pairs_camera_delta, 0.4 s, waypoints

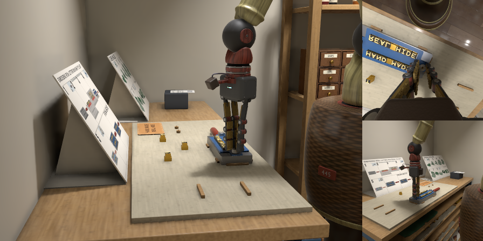R 146 60 1033, 1 98 22, 53 18 -83, 17. Base. Camera 1197, -1 -97 -22

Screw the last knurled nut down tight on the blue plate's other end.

position x=+0 y=+0 z=+0 rotation rx=+0.0 ry=-0.1 rz=+0.0 grip=+14 | base forward=+1 left=+0 turn_left=+0.0
